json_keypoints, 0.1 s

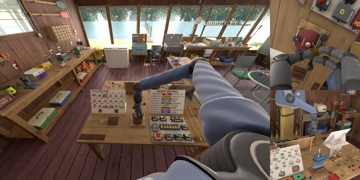R 650 -270 138, 0 0 -100, -100 5 0, 8, tips 0 -18 158, 15 19 160, -15 5 155. Base. Camera 137 -39 936, 72 -28 -63, -37 -93 0
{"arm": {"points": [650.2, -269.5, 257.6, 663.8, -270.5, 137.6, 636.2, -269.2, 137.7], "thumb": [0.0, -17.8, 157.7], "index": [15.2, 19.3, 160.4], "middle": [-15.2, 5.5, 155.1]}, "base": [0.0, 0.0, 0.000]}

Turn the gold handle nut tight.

{"arm": {"points": [650.4, -270.3, 256.5, 660.0, -272.3, 136.5, 640.3, -268.7, 136.5], "thumb": [0.0, -2.4, 148.5], "index": [15.2, 1.8, 151.7], "middle": [-15.2, 1.0, 155.2]}, "base": [0.0, -0.1, 0.000]}
